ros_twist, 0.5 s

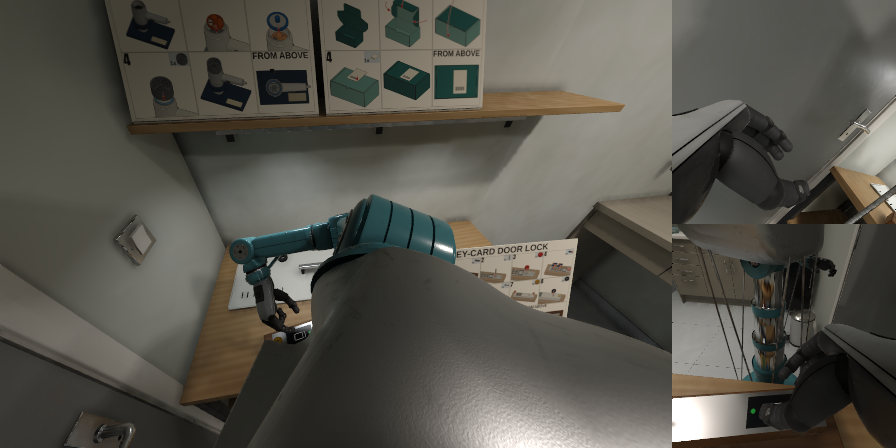R 228 -337 971, -59 -12 -80, -14 99 -4, 21, tips 15 22 124, 15 72 125, 6 44 74. L 117 267 950, 34 -92 -18, -94 -35 -1, 38, tips 15 -20 124, 21 -74 125, 4 -74 125. Base. Head -76 40. Camera 43 -82 1557, 19 -74 -65, -97 -25 0

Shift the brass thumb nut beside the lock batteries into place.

right_twist: {linear: {x: 0.136, y: 0.079, z: -0.038}, angular: {x: 0.08, y: 0.05, z: -0.33}}
right_gripper: {position: 0.021}
right_thumb: {thumb_x: 0.000, thumb_y: 0.000, thumb_z: 0.000}
right_index: {index_x: 0.000, index_y: 0.000, index_z: 0.000}
right_middle: {middle_x: 0.000, middle_y: 0.000, middle_z: 0.000}
left_twist: {linear: {x: 0.000, y: 0.000, z: 0.000}, angular: {x: 0.00, y: 0.00, z: 0.00}}
left_gripper: {position: 0.039}
left_thumb: {thumb_x: 0.000, thumb_y: 0.000, thumb_z: 0.000}
left_index: {index_x: 0.000, index_y: 0.000, index_z: 0.000}
left_middle: {middle_x: 0.000, middle_y: 0.000, middle_z: 0.000}
cmd_vel: {linear: {x: 0.000, y: 0.000}, angular: {z: 0.000}}
head: {pan: 0.00, tilt: 0.00}
